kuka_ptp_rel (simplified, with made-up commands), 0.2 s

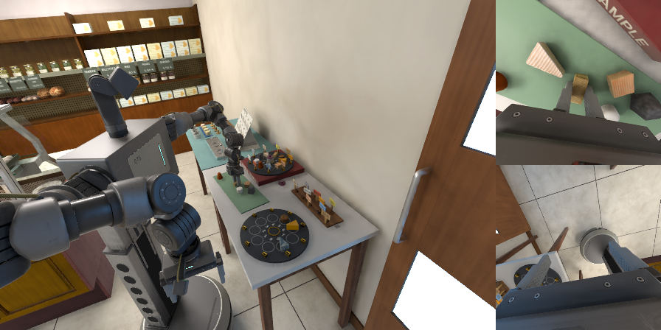R joints 135 52 -130 129 -71 18 -137, 410 -359 1142, 0 0 -100, -88 -47 0, 110. L joints 84 74 -121 120 -58 -19 5, 322 459 882, 0 0 -100, 80 -60 0, 22. Torso joints 835. Base. Camera 628 -663 1667, -17 85 -50, 99 14 -9

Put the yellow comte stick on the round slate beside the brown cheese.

R: PTP_REL {A1 0.06, A2 0.07, A3 0.00, A4 0.10, A5 -0.02, A6 -0.02, A7 0.03}
L: PTP_REL {A1 1.91, A2 0.73, A3 0.83, A4 1.62, A5 -2.68, A6 0.86, A7 1.42}
L: GRIP(21.2)
